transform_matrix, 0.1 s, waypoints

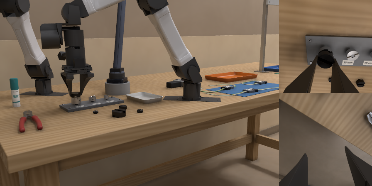R 400 -296 127, -1 1 -100, -6 100 1, 75. L 251 -55 52, 0 1 -100, -63 77 1, 31. Camera 1044 369 221, -95 -25 -20, -25 97 -2
right matrix: -0.998 -0.055 -0.005 0.400 -0.055 0.998 0.014 -0.296 0.004 0.015 -1.000 0.127; gripper: 0.075
left matrix: -0.773 -0.635 0.005 0.251 -0.635 0.773 0.013 -0.055 -0.012 0.007 -1.000 0.052; gripper: 0.031

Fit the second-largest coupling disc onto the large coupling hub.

right matrix: -0.998 -0.056 -0.005 0.400 -0.056 0.998 0.014 -0.296 0.004 0.015 -1.000 0.127
left matrix: -0.774 -0.633 0.002 0.250 -0.633 0.774 0.017 -0.054 -0.012 0.012 -1.000 0.048; gripper: 0.021
